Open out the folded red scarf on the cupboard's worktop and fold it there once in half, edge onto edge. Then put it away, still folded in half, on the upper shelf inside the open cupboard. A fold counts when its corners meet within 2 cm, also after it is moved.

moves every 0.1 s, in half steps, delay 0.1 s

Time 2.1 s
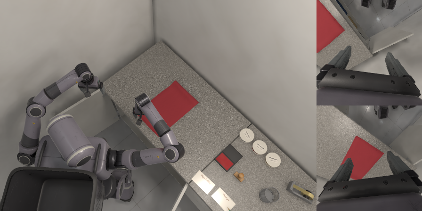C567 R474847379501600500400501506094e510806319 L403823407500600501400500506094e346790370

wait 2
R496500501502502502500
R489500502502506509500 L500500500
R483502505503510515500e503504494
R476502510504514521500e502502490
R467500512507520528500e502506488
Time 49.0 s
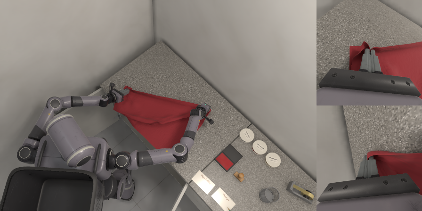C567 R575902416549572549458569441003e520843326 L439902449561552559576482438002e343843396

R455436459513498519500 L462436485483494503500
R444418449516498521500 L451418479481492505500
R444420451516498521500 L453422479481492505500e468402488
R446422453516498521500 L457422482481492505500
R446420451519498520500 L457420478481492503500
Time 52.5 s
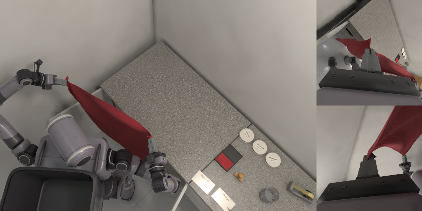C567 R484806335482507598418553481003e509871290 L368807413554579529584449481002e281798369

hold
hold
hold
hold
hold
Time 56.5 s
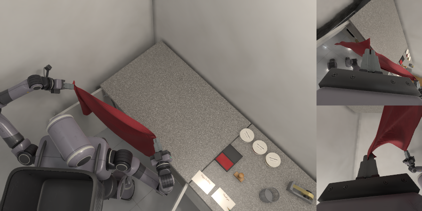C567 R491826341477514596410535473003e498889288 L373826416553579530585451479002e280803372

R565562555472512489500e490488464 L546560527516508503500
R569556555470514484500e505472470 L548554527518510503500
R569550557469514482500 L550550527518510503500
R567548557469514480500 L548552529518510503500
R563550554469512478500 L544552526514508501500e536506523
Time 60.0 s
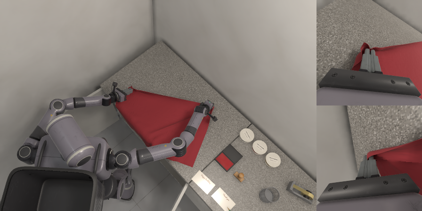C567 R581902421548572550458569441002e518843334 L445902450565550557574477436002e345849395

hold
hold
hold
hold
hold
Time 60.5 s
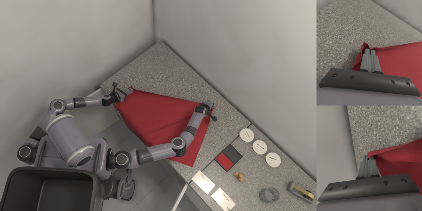C567 R581902421548572550457569442002e518843334 L445902450565549558574478436002e345849395

hold
hold
R496458497497500504540
R487420494495500507540
R469426482487500514540
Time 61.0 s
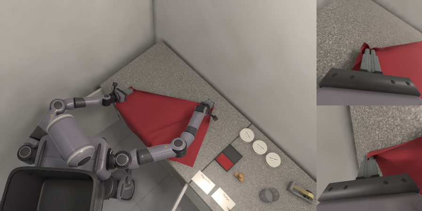C567 R581896420547574549456567441002e519842333 L445902450565550558574478436002e345850395

R458458474480500521540
R471482482485500516540
R489494494495500507524
hold
R500502500500500500500
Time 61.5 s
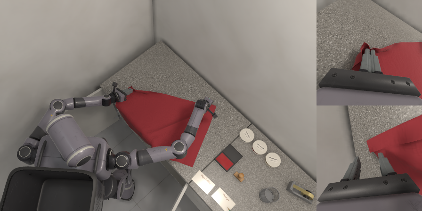C567 R574888416538583541449556435050e519840330 L445902450565549558574478436002e345849395

hold
hold
R500500500
hold
hold
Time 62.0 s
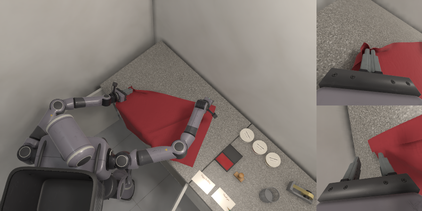C567 R574888416538583541449556434050e519840330 L445902450565549558574478436002e345849395

hold
hold
hold
hold
hold
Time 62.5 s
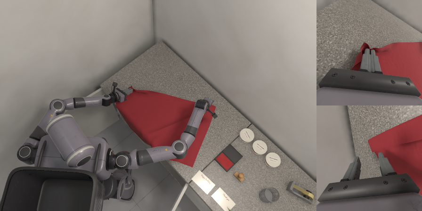C567 R574888416538583541449556434050e519840330 L445902450565549558574478436002e345849395

hold
hold
hold
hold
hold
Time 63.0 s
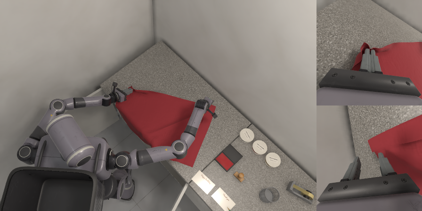C567 R574888416538583541449556434050e519840330 L445902450565549558574478436002e345849395

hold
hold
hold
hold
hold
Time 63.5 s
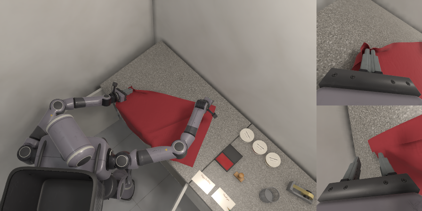C567 R574888416538583541449556434050e519840330 L445902450565549558574478436002e345849395

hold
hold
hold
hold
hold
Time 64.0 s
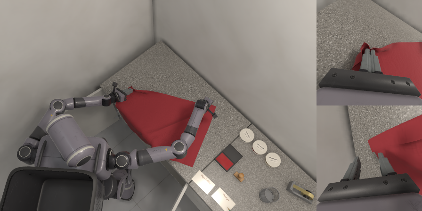C567 R574888416538583541449556434050e519840330 L445902450565549558574478436002e345849395

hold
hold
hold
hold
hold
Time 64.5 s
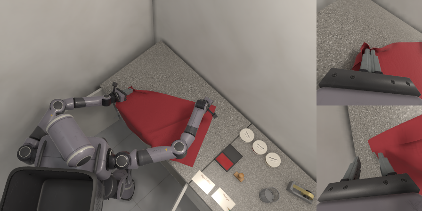C567 R574888416538583541449556434050e519840330 L445902450565549558574478436002e345849395

R487502483484494499492
R474502465469488500483
R467504457465484504500
R467510457464482506482
R467518459466482510500
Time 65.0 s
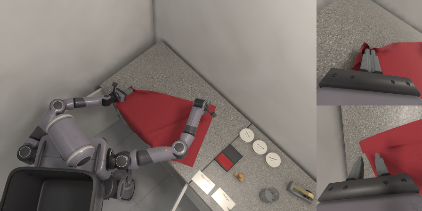C567 R569890409534590526455540420021e519839330 L445902450565549558574478436002e345849395

R468524464467484514487
R470534466468484519500e493488525
R474544473471486523494e491492537
R484550485480494523500
R491556492488498520500
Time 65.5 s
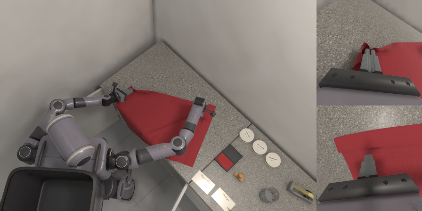C567 R561899401516599503464509407000e518838335 L445902450565549558574478436002e345850395

R494550497495500515500
R498538500500500512500
R498520502
R500508502
hold
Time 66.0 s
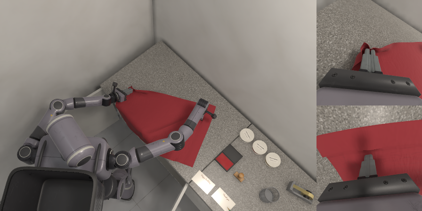C567 R560909400506600500464502407000e516841342 L445902450565549558574478436002e345850395

hold
R513502496
R524502490
R529498487500500498500
R528492489501500494500
R526484491500500490500
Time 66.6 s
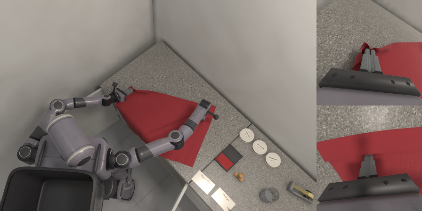C567 R564909399506600500464502407000e515842344 L445902450565549558574478436002e345850395

R526480491500500490500
R526478491500500488500
R526478491501500486500
R526482491501500484500
R530486489501500484500
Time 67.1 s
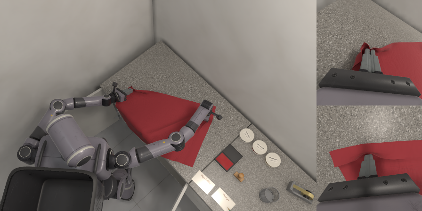C567 R572903396518598501465507407000e517840339 L445902450565549558574478436002e345850395

R532492490501500484500
R533498488499500484500
R531506487499500484500
R530512489501500486500
R528516489502500488500
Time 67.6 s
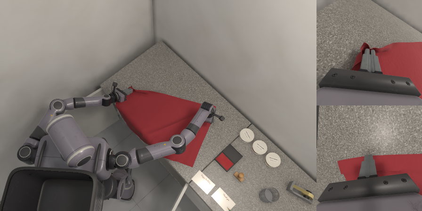C567 R579902393531595500466512407000e518841337 L445902450565549558574478436002e345850395

R524516490500500490500
R513512494499500494500
hold
hold
hold
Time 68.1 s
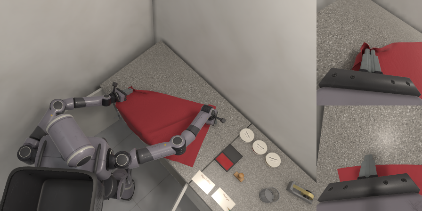C567 R584905391538592500467514407000e518842336 L445902450565549558574478436002e345850395

R469478513502498509500e500484490
R437460523505498519500
R426470527507500528500
R433498524508500534500
R441522522506498534500
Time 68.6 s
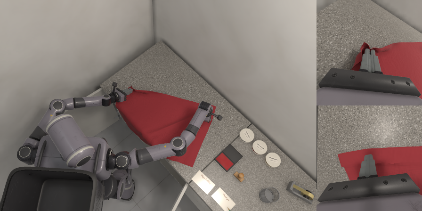C567 R572900396524597505466513407000e518839334 L444902450565549558574478436002e345850395

R450534517501498529500
R465540512496500522500
R480540509496500513500
R491526502
R498508500500500502500
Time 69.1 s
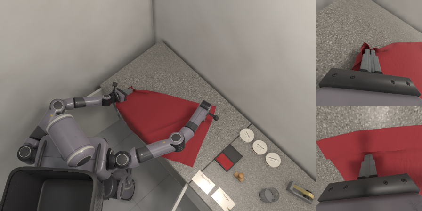C567 R562909399504600504465506407000e516842341 L445902450565550558574478436002e345850395

hold
hold
R515502495503500496500
R528502491505502495500
R535500486507502493500
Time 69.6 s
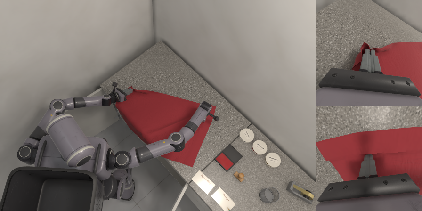C567 R565909398505600506464508407000e516842341 L444902450565549558574478436002e345850395

R535498488510500492500
R537498488510500490500
R537498486510500488500
R535498486508500487500
R535498486508500487500
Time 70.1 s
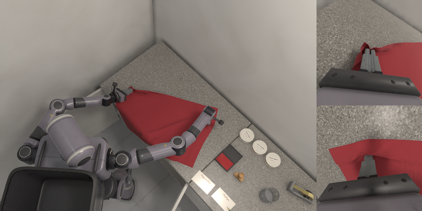C567 R574909395514598514465518408000e518843336 L444902450565549558574478436002e345850395

R535496488508500487500
R537496488508500487500
R537494486509500485500
R537494486507500485500
R537492486505500483500
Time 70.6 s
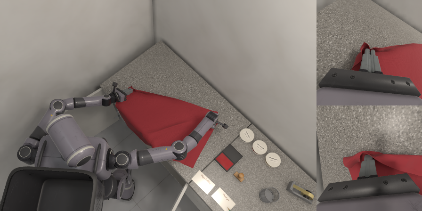C567 R584908391526594521468529410000e519843330 L445902450565549558574478436002e345850395

R533492488503502482500
R520494493502502488500
hold
hold
hold
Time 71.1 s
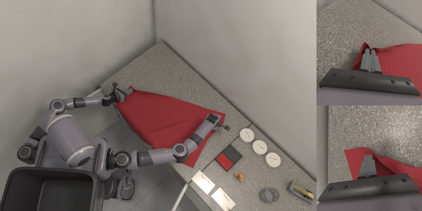C567 R589906389535591523470534411000e520844326 L445902450565549558574478436002e345850395

hold
hold
hold
hold
hold
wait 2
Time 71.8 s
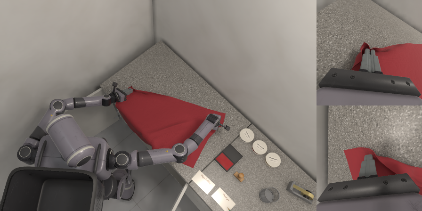C567 R589906389535591523470534411000e520844326 L445902450565549558574478436002e345850395

hold
hold
hold
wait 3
R485504491499510508500
R471508480495522517500
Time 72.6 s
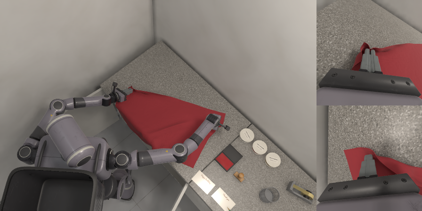C567 R589906389535591522469534411000e520844326 L445902450565549558574478436002e345850395

R464508473492528521500
R465506471492530521500
R468502466492530519500
R471500460493530517500
R474500455492530513500
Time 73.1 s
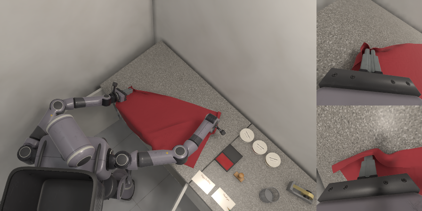C567 R580908381522597509442521421000e520844324 L445902450565549558574478436002e345850395

R476500451492530513500
R476500453492528511500
R476500453492524511500
R476500451494520509500
R478500451494520509500
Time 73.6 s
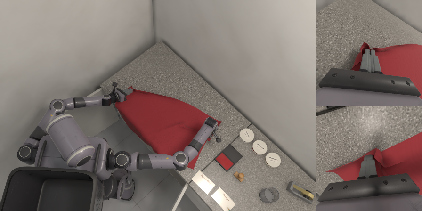C567 R573908369512599498422508438000e520844316 L445902450565549558574478436002e345850395

R478500451495518507500e495514462
R482500456495514505500e493518462
R489500472497508504500
hold
hold
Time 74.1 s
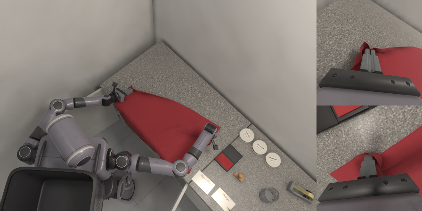C567 R568908358506600494415502448000e519848306 L445902450565549558574478436002e345849395

hold
hold
hold
hold
hold
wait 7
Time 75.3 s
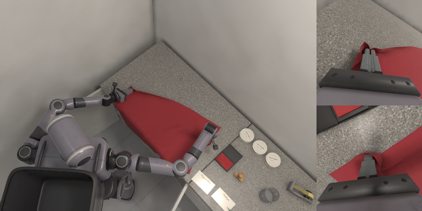C567 R568909359506600494415502448000e519847307 L445902450565549558574478436002e345850395

R512466521505476497500
R527436544510452492510
R529444550510438488509
R526474545511434486516
R526490545509432485500
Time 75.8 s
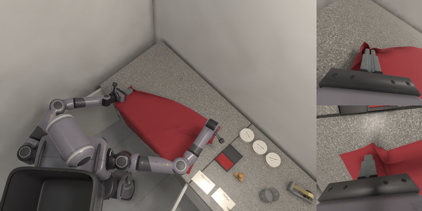C567 R573898367514599504439511422000e520846309 L444902450565549558574478436002e345850395

R524494545509434483516
R522494545508434481500
R521496542506434479508
R519496542504434476500
R517498538503434474508
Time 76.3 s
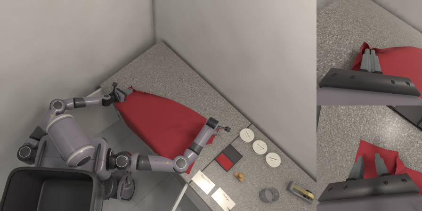C567 R580897379524595522499523403032e520845312 L445902450565549558574478436002e345850395

R516498535503434474500
R514498533503436472508
R511498528501438470500
R507500526500440469508
R505500519498456475500
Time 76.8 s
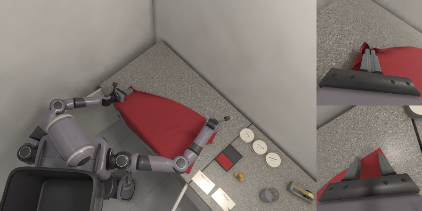C567 R584896388532586540563513423056e520845311 L445902450565549558574478436002e345850395

R502500513499472484500
R499500508500480488500
hold
R500502500500496498500
hold
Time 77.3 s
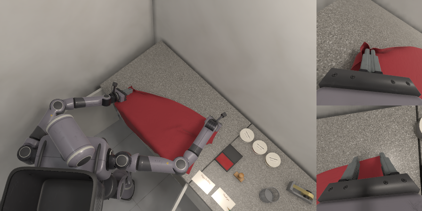C567 R584896390533583545575506434056e520846310 L445902450565549558574478436002e345850395

R500500500
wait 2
R501524504504502491500
R503546507510504481500
R503550507512502480500
R501540506509502483500
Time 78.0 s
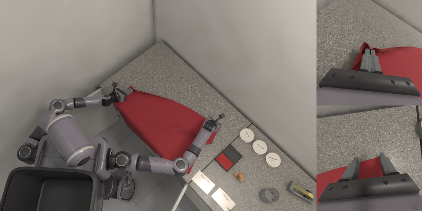C567 R584901391539579547575503434056e520846308 L445902450565549558574478436002e345850395

R499522504506500491500
R498508502
hold
hold
hold
